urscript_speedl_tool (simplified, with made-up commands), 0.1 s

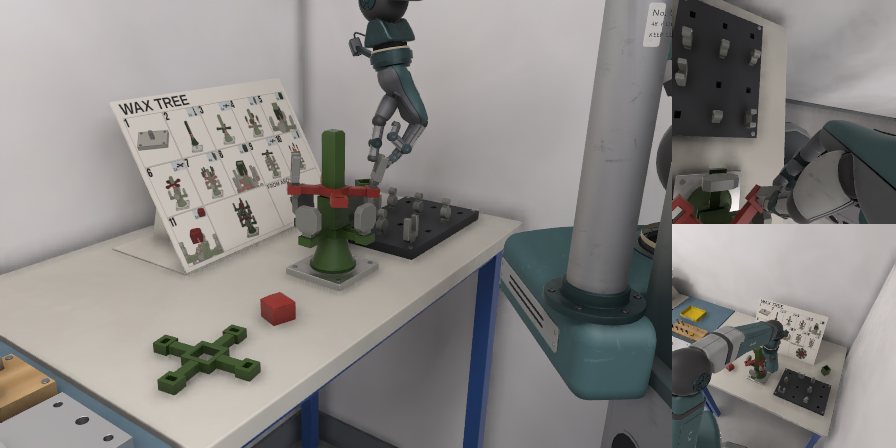R 72 232 967, -46 85 -27, 87 49 9, 0, tips 15 37 125, 16 60 126, 6 44 66. Base. Camera 1220, 0 34 94, 100 -1 0

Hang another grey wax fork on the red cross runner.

speedl(in_tool([0.003, -0.023, 0.016, -0.01, -0.04, -0.07]), a=5)
rq_move(255)
set_thumb([0.000, 0.000, 0.000])
set_index([0.000, 0.000, 0.000])
set_middle([0.000, 0.000, 0.000])
set_base([0.000, 0.000, 0.00])
